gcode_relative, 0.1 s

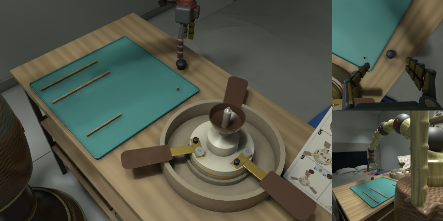R 820 -98 119, -1 0 -100, 79 62 0, 112. Base. Camera 169 -857 868, 40 54 -74, 80 -61 -1

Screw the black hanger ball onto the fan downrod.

G91 G1 X1.5 Y3.7 Z-11.9 A0.0 B0.0 C1.0 S112.1
